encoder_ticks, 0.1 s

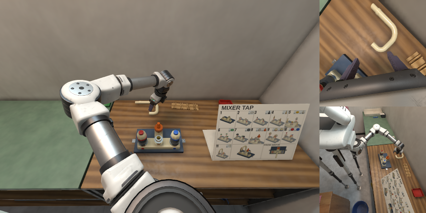R joints -58 106 103 100 94 81 69, 776 154 923, 12 30 -95, 93 -37 0, 82. Torso joints 652. Base. Head 11 45. Camera 250 16 1446, 70 14 -70, 20 -98 0
1391,3252,3224,3185,3123,2967,2834,82,652,0,0,2048,2177,2556

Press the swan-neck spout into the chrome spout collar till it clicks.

1467,3225,3279,3046,3154,2990,2758,82,652,0,0,2048,2178,2555
